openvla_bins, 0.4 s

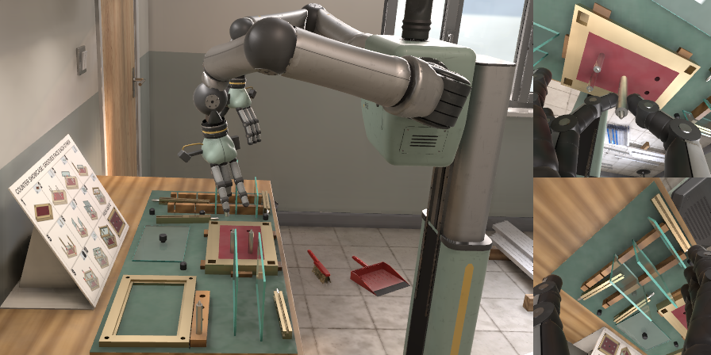R -100 -134 1757, -5 95 32, 85 21 -48, 126, tips 0 -75 145, 23 74 147, 0 74 147, -23 74 147. L -102 35 1373, 10 92 38, -40 -31 86, 6, tips 0 13 144, 23 -78 145, 0 -11 146, -23 -84 143. Base. Camera 656, 5 -95 -32

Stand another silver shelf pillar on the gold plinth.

128 128 128 128 128 128 255 128 128 128 128 128 128 128 128 128 128 128 128 132 126 190 132 111 113 0 128 128 128 128 128 128 128 128 128 128 128 128 128 128 128
